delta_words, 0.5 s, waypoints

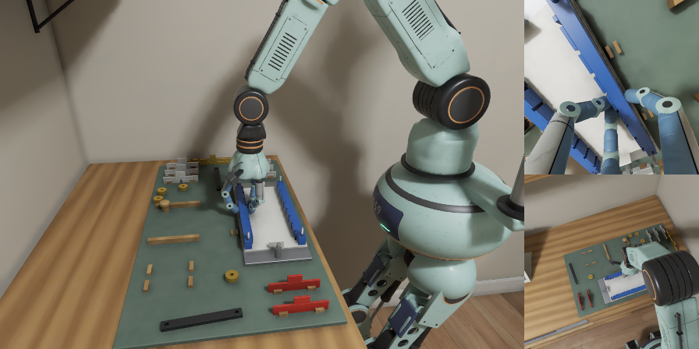R -25 453 692, -2 100 -4, -63 2 78, 15, tips 0 -10 146, 26 14 147, -7 3 146. Base. Camera 1353, 1 47 88, 100 -2 0

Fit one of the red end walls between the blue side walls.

R right 0 open 38t500478501i508505500m480513501
